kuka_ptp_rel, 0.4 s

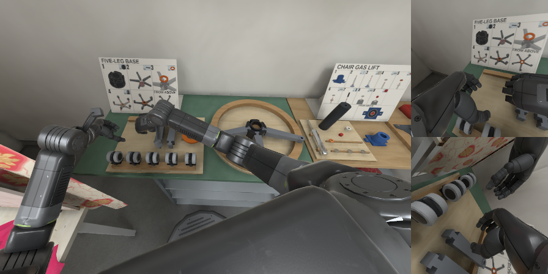R joints 45 4 -50 81 30 -64 -29, 544 74 113, 40 -13 -91, 30 95 0, 38, tips 15 21 124, 21 74 125, 4 74 125, -12 74 122, -27 76 109. L joints 27 32 -22 110 28 -76 60, 527 193 168, 16 -43 -89, -94 -34 0, 60, tips 15 -9 124, 21 -85 126, 4 -84 125, -12 -85 122, -28 -87 109. Torso joints 347. Base. Head -20 54. Camera 66 -23 649, 55 -20 -81, -34 -94 0

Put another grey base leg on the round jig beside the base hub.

R: PTP_REL {A1 -0.49, A2 0.27, A3 -0.03, A4 -0.61, A5 -0.13, A6 0.95, A7 -0.27}
R: GRIP(38.5)
L: GRIP(60.2)
